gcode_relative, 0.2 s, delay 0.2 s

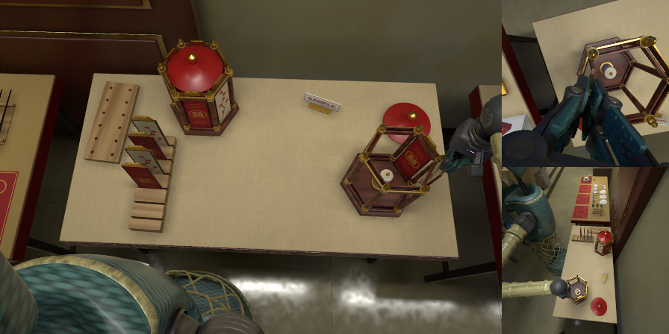R 579 -651 354, 0 0 -100, 36 93 0, 4. Base. Camera 156 -255 1252, 33 8 -94, 19 -98 -1

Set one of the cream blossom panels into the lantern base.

G91 G1 X0.1 Y0.0 Z-25.2 A0.0 B0.0 C0.0 S0.0
